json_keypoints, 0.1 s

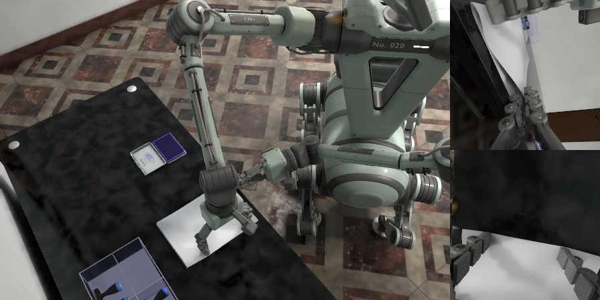R 556 -369 7, 0 0 -100, 71 -71 0, 105. L 417 -389 18, 49 -86 -15, 7 -14 99, 1. Camera 1012 -236 920, -61 -15 -77, -18 98 -6
{"right": {"points": [556.1, -369.4, 126.9, 511.9, -325.2, 6.9, 600.0, -413.4, 6.8]}, "left": {"points": [358.2, -285.8, 36.2, 417.5, -390.3, 28.0, 415.9, -387.5, 7.2]}}

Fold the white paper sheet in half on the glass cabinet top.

{"right": {"points": [555.9, -369.8, 124.0, 511.9, -325.8, 4.2, 599.5, -413.6, 3.9]}, "left": {"points": [358.0, -285.2, 42.5, 417.8, -390.8, 42.5, 415.1, -385.8, 5.6]}}
